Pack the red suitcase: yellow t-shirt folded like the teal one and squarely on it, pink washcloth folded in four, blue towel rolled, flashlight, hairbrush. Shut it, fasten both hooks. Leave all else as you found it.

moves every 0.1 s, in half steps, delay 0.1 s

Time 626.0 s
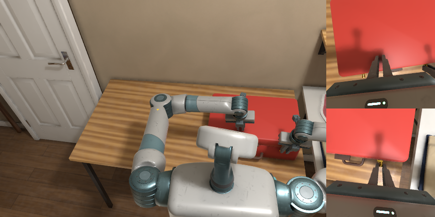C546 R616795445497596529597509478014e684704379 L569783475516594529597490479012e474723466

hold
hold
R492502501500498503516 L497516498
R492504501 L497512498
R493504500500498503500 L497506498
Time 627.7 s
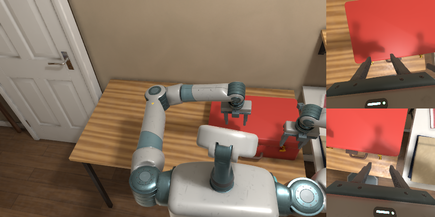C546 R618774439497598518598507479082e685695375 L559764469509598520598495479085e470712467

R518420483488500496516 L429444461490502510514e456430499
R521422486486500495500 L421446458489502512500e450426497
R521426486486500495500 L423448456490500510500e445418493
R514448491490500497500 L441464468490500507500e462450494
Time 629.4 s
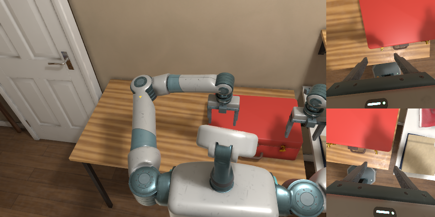C546 R623756436500600508598502479100e684688373 L542751460502599511598501478100e458696467

hold
hold
hold
hold
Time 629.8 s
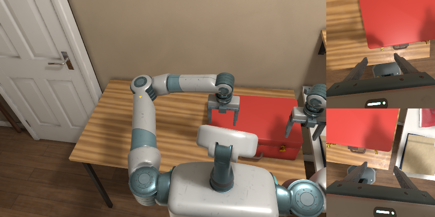C546 R623756436500600508598502479100e684688373 L542751460502599511598501478100e458696467

done
